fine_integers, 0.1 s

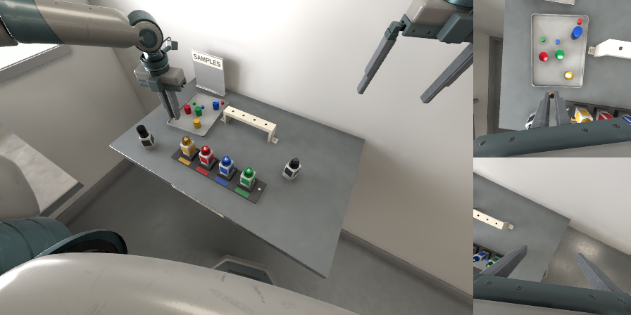R 583 -241 269, 0 0 -100, 0 -100 0, 128. L 563 353 86, 1 0 -100, 0 -100 0, 12. Base. Camera 126 19 536, 56 14 -81, 25 -97 0
58314,-24141,26855,31404,-17,-31,12800,56291,35301,8623,-31379,-42,-195,1198,0,0,0

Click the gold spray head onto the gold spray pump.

58340,-24148,26844,31401,-17,-29,12800,51492,31108,11724,-31380,-1137,-45,3,0,10,5
